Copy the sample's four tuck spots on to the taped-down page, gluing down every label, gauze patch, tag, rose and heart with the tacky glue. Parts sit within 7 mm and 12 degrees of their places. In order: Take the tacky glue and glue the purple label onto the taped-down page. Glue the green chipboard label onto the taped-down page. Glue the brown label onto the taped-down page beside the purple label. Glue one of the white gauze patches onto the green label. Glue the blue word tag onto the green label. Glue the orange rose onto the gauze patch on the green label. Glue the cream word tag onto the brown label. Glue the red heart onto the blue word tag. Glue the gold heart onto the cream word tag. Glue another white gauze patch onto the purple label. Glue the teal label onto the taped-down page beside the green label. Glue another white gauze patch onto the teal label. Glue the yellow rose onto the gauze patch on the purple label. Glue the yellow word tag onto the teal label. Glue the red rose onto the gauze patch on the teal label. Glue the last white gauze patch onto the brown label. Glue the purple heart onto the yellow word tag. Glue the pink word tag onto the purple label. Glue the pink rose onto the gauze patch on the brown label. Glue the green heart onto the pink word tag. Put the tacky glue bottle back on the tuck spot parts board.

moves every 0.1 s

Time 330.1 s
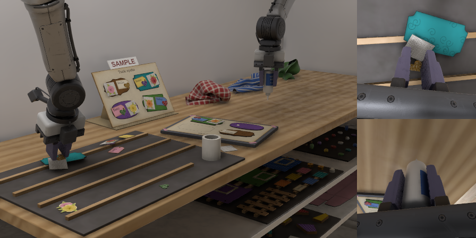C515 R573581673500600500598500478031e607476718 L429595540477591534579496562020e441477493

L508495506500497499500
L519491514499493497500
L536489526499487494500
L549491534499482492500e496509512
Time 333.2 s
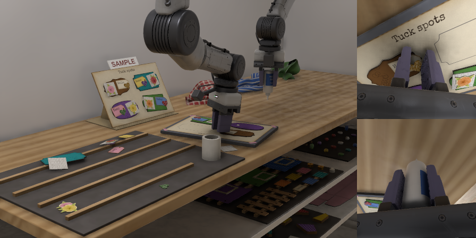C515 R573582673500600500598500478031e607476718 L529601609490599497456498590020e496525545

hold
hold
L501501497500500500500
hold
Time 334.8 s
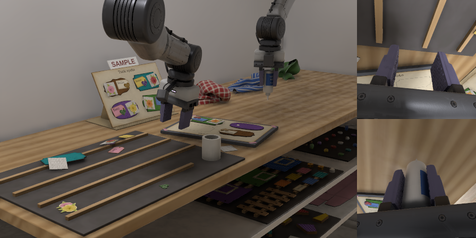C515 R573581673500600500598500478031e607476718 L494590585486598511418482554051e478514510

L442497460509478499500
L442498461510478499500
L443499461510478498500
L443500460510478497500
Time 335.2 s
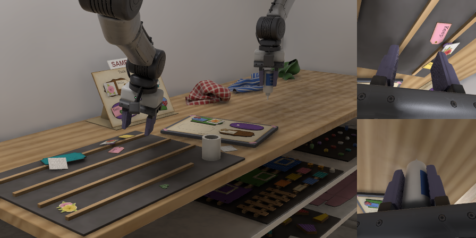C515 R573581673500600500598500478031e607476718 L470589569484597520405479523051e470501494

L443501460510478497500
L443502460510478496500
L444503461510479496500
L444504462510479496500
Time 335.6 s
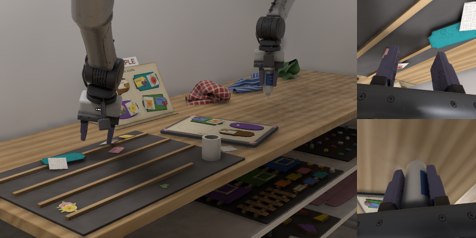C515 R573581673500600500598500478031e607476718 L447590552482594528402484490051e464488484

L446506463510480495500
L454508468509483495500
L467509478506487497500
L483508488503492498500
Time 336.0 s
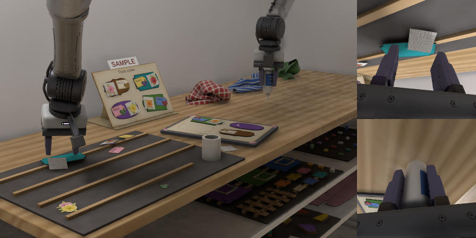C515 R573582673500600500598500478031e607476718 L431593541480592534406492467051e459483483

hold
hold
hold
hold
hold
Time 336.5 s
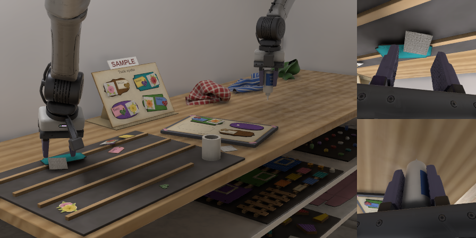C515 R573581673500600500598500478031e607476718 L430594541480592534406493466051e458483484

L499506502500500502500
L498512505499499503500
L498516507
L497516507500499501500
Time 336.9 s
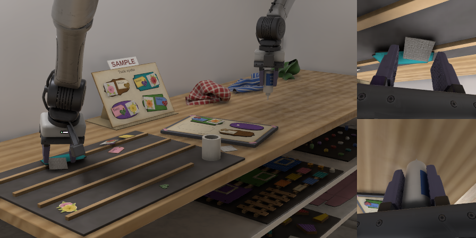C515 R573581673500600500598500478031e607477718 L429599543477591534407490465051e460488486

L496512505
L499508503
L499503501
hold
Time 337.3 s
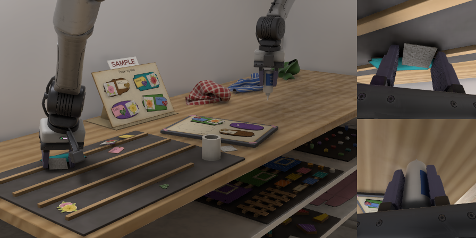C515 R573581673500600500598500478031e607476718 L428602544477591534407490465051e461491489

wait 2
L500500500500500500497
hold
L500501500
hold
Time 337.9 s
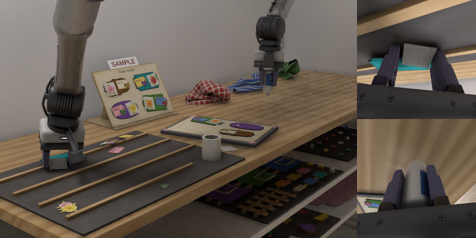C515 R573581673500600500598500478031e607476718 L428602544477591534407490465048e460491489

L499501500500500500497
R500500500
L499500500500500501497
hold
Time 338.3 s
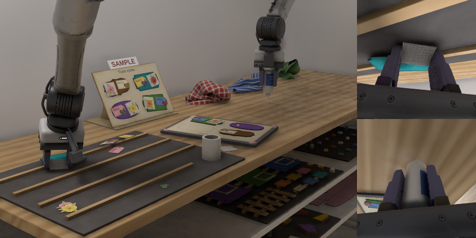C515 R573582673500600500598500478031e607476718 L428602544477591534407489465043e460491489

L500501500500500500497
hold
hold
L500500500
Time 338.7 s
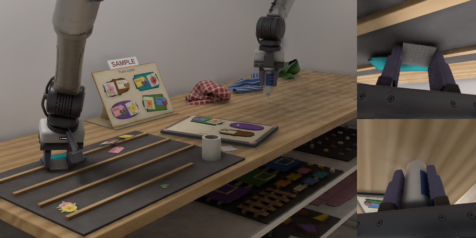C515 R573582673500600500598500478031e607476718 L428602544477591534407490465042e460491489

L500500500500500500497
hold
hold
hold
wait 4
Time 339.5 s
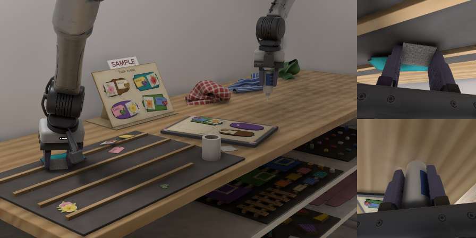C515 R573582673500600500598500478031e607476718 L428602544477591534407490465042e460491489

hold
L500495500
L500489500
L500483500
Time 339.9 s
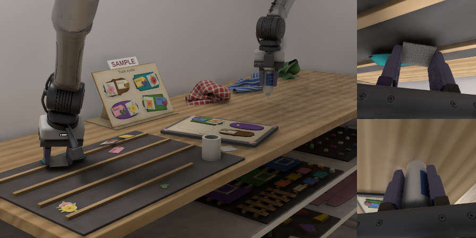C515 R573582673500600500598500478031e607476718 L428599543477591534407490465042e460490488

L500481500
L501487500
L500494500
hold
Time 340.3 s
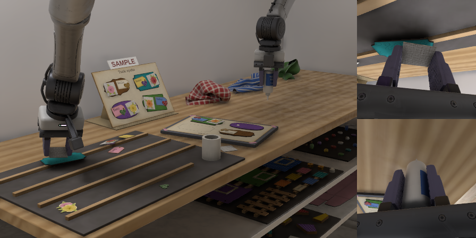C515 R573582673500600500598500478031e607476718 L428594544477591534407490465042e460486485

hold
L509497506497505502500
L521493515495512503500
L540492528492520504500e503504502
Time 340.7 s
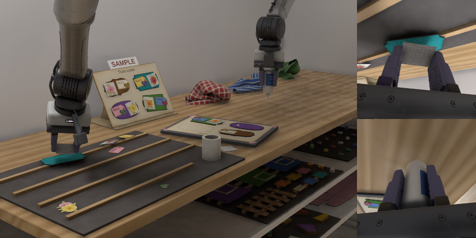C515 R573582673500600500598500478031e607476718 L434593547478592532404486475042e461486484

L551493537490526505500
L559496543489530506500
L560497543489531505500
L560498542489531505500
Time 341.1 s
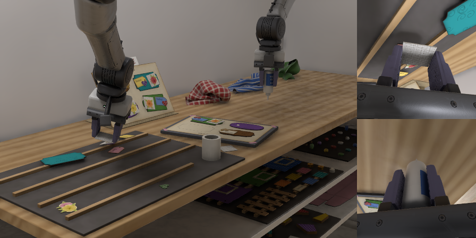C515 R573582673500600500598500478031e607476718 L458591564483595525404478519042e463492489

L559499542490532504500
L561500542490532503500
L560501542491532503500
L560501543491532502500
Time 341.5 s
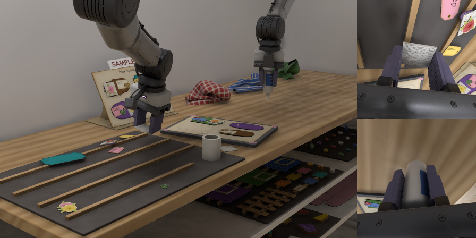C515 R573582673500600500598500478031e607476718 L482591581488597519425479562042e467505502

L560502542491531501500
L560502542492532501500
L560503542492532501500
L559503542493532500500
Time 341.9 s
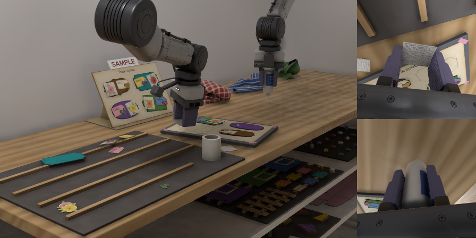C515 R573582673500600500598500478031e607476718 L506592598493599511460487591042e473517522

L559504542493532499500e518520563
L560506541493532498500
L560507542494532498500
L558509540495532497500
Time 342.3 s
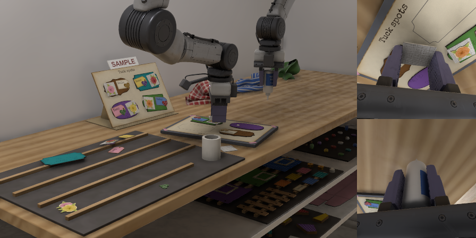C515 R573582673500600500598500478031e607477718 L531595616499600504505496600042e482524548

L553511537495530497500
L539513527496523497500
L524513517498515498500
L509512506499507499500
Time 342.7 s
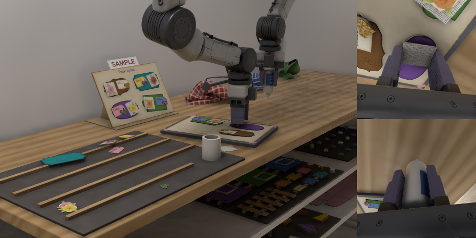C515 R573582673500600500598500478031e607476718 L545600626502600499534500594042e494524568

L503510502
L501507500
L500504499
L500502500
